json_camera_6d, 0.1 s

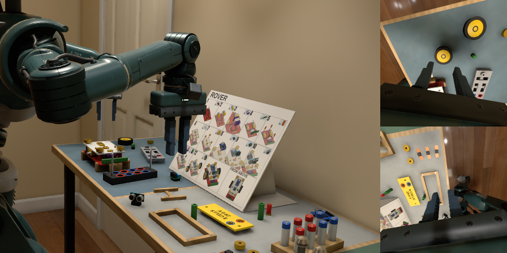R -29 46 1011, -5 98 21, -82 7 -56, 19. L -313 -34 1809, -5 98 20, 99 3 10, 42. Base. Camera 471, 5 -98 -20
{"right": {"position": [-0.029, 0.046, 1.011], "rotation": [0.564, 0.198, -0.801, -0.824, 0.075, -0.562], "gripper": 0.019}, "left": {"position": [-0.313, -0.034, 1.809], "rotation": [-0.088, -0.203, 0.975, 0.995, 0.029, 0.096], "gripper": 0.042}, "base": [0.000, 0.000, 0.000]}

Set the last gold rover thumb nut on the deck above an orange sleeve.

{"right": {"position": [-0.029, 0.046, 1.011], "rotation": [0.564, 0.198, -0.801, -0.824, 0.075, -0.562], "gripper": 0.019}, "left": {"position": [-0.312, -0.036, 1.815], "rotation": [-0.137, -0.204, 0.969, 0.990, 0.013, 0.143], "gripper": 0.042}, "base": [0.000, 0.000, 0.000]}
